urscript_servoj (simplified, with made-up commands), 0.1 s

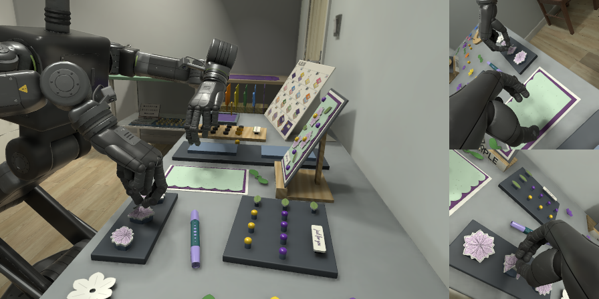R joints 73 76 -60 117 67 -64 32, 494 -331 52, 0 0 -100, 98 19 0, 0, tips 16 40 122, 23 55 124, 6 56 123, -10 42 57, -22 41 52. L joints 90 18 -69 85 96 -74 -28, 497 -54 92, 0 0 -100, 5 100 0, 49, tips 15 -15 125, 24 -79 125, 6 -79 126, -10 -40 66, -22 -39 59. Torso joints 181. Base. Camera 778 -786 325, -27 91 -32, 96 29 3
right: servoj([1.2692, 1.3341, -1.0530, 2.0472, 1.1777, -1.1097, 0.5523])
right: rq_move(254)
right: set_thumb([0.016, 0.040, 0.122])
right: set_index([0.023, 0.055, 0.124])
right: set_middle([0.006, 0.056, 0.123])
right: set_ring([-0.010, 0.042, 0.057])
right: set_little([-0.022, 0.041, 0.052])
left: servoj([1.5627, 0.3070, -1.2028, 1.4897, 1.6743, -1.2946, -0.4969])
left: rq_move(125)
left: set_thumb([0.015, -0.015, 0.125])
left: set_index([0.024, -0.079, 0.125])
left: set_middle([0.006, -0.079, 0.126])
left: set_ring([-0.010, -0.040, 0.066])
left: set_little([-0.022, -0.039, 0.059])
set_torso([0.181])
set_base([0.000, 0.000, 0.0000])

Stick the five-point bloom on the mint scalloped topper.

right: servoj([1.2704, 1.3338, -1.0519, 2.0453, 1.1800, -1.1107, 0.5505])
right: rq_move(252)
right: set_thumb([0.016, 0.038, 0.123])
right: set_index([0.023, 0.057, 0.125])
right: set_middle([0.006, 0.058, 0.124])
right: set_ring([-0.011, 0.042, 0.057])
left: rq_move(126)
left: set_middle([0.006, -0.079, 0.125])
left: set_ring([-0.010, -0.041, 0.066])
left: set_little([-0.021, -0.039, 0.060])
